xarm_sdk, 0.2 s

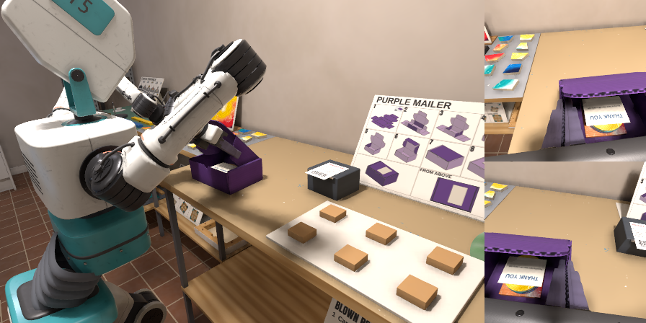R 475 -63 128, 74 1 -67, -2 -100 -3, 2. L 472 127 131, 75 2 -67, 5 -100 3, 2. Base. Camera -133 -814 460, 60 72 -35, 74 -66 -8
right.set_servo_cartesian([475.0, -62.9, 127.8, -177.2, -48.0, -3.1])
right.set_gripper_position(12)
left.set_servo_cartesian([472.3, 127.0, 131.0, 177.1, -48.2, 5.1])
left.set_gripper_position(12)
base.move(0.0, 0.0, 0.0)

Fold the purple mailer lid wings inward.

right.set_servo_cartesian([471.8, -63.5, 122.4, -176.5, -51.0, -3.8])
right.set_gripper_position(0)
left.set_servo_cartesian([468.0, 125.9, 124.7, 175.9, -50.2, 6.1])
left.set_gripper_position(0)
